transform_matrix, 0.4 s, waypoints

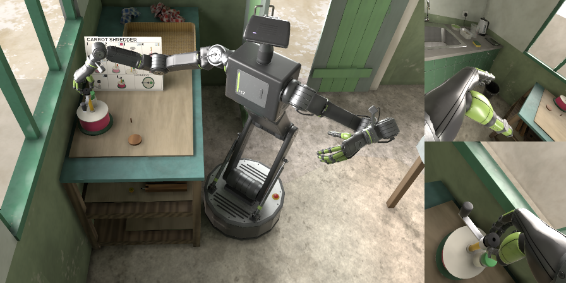R 469 -705 246, 0 0 -100, 88 -48 0, 24, tips 14 27 124, 24 67 125, 6 66 125, -10 40 63, -21 40 56. L 233 414 457, 12 -86 -50, -99 -14 1, 96, tips 15 12 123, 21 -106 124, 4 -106 125, -13 -107 122, -28 -104 102. Base. Camera 1261 615 1575, -53 -37 -77, -60 80 3
right matrix: 0.477 0.879 -0.002 0.469 0.879 -0.477 0.005 -0.705 0.003 -0.004 -1.000 0.246; gripper: 0.024; thumb: 0.014 0.027 0.124; index: 0.024 0.067 0.125; middle: 0.006 0.066 0.125; ring: -0.010 0.040 0.063; little: -0.021 0.040 0.056
left matrix: 0.078 -0.990 0.116 0.233 -0.495 -0.139 -0.857 0.414 0.865 0.010 -0.501 0.457; gripper: 0.096; thumb: 0.015 0.012 0.123; index: 0.021 -0.106 0.124; middle: 0.004 -0.106 0.125; ring: -0.013 -0.107 0.122; little: -0.028 -0.104 0.102
base: 0.000 0.000 0.000

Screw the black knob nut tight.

right matrix: 0.970 0.241 0.002 0.469 0.241 -0.970 0.003 -0.704 0.002 -0.002 -1.000 0.246; gripper: 0.009; thumb: 0.017 0.047 0.118; index: 0.022 0.055 0.123; middle: 0.005 0.057 0.122; ring: -0.010 0.040 0.059; little: -0.021 0.040 0.053
left matrix: 0.078 -0.990 0.116 0.233 -0.495 -0.139 -0.857 0.414 0.865 0.009 -0.501 0.456
